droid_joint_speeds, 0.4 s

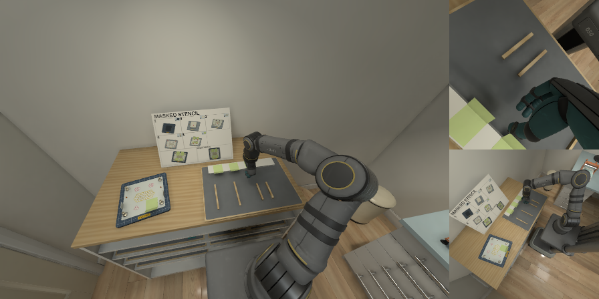R joints 63 38 71 107 138 -62 22, 483 -53 80, 65 2 -76, -76 -2 -65, 20, tips 13 23 105, 18 56 105, 3 55 105. Torso joints 581. Base. Camera 22 144 660, 73 -13 -68, -17 -99 0

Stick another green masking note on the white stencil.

[0.04, 0.08, -0.09, -0.04, -0.07, 0.08, -0.08, 0.76, 0.000, 0.000, 0.000, 0.000, 0.000, 0.000, 0.000, 0.000, 0.000, 0.000, 0.000, 0.000, 0.000]
